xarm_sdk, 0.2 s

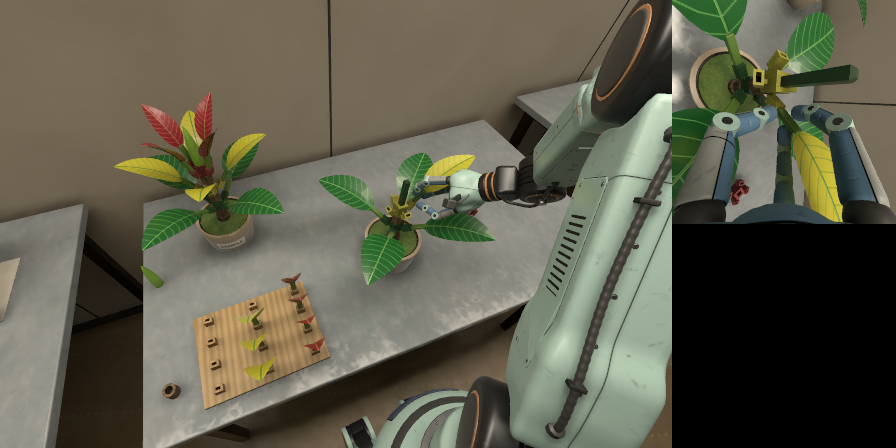R 446 -187 249, 60 47 -64, 80 -37 48, 20, tips 0 -18 146, 16 9 147, -15 9 147. Base. Head -20 53. Camera 41 184 811, 57 -21 -80, -34 -94 0
arm.set_servo_cartesian([446.2, -186.7, 248.5, 143.4, -36.8, 89.2])
arm.set_gripper_position(118)
arm.move_thumb(0.0, -17.7, 146.3)
arm.move_index(15.5, 9.2, 146.8)
arm.move_middle(-15.2, 9.2, 146.8)
base.move(0.0, 0.0, 0.0)
head.move(-20.1, 52.8)

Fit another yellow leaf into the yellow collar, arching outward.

arm.set_servo_cartesian([430.2, -189.8, 253.0, 143.1, -36.7, 89.6])
arm.set_gripper_position(115)
arm.move_thumb(0.0, -18.0, 146.3)
arm.move_index(15.9, 9.4, 146.0)
arm.move_middle(-15.0, 9.2, 146.8)
base.move(-0.1, 0.1, 0.0)
